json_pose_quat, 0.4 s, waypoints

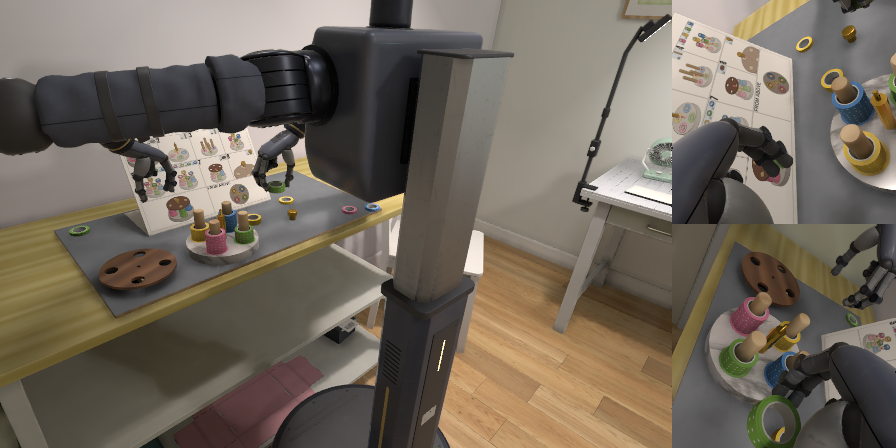R 367 37 154, 0 -1 -100, 23 97 0, 41, tips 15 19 124, 24 75 125, 6 74 125, -10 42 58, -22 41 52. L 463 307 162, 0 0 -100, -42 91 0, 58, tips 15 -10 124, 24 -84 125, 7 -84 125, -10 -40 66, -21 -39 59. Base. Camera -491 569 550, 67 -59 -45, -64 -77 4
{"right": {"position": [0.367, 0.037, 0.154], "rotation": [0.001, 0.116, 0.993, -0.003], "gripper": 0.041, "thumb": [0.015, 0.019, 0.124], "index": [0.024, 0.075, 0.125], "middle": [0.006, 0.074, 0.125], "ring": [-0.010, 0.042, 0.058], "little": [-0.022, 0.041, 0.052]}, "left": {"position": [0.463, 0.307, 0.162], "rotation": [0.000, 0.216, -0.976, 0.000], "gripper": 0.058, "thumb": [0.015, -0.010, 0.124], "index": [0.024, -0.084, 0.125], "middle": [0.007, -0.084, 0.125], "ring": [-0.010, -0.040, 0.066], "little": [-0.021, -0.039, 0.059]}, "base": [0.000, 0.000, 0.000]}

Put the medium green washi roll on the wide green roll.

{"right": {"position": [0.347, 0.148, 0.139], "rotation": [-0.003, 0.009, 1.000, -0.003], "gripper": 0.027, "thumb": [0.016, 0.026, 0.123], "index": [0.024, 0.072, 0.125], "middle": [0.006, 0.071, 0.124], "little": [-0.021, 0.040, 0.053]}, "left": {"gripper": 0.059}}
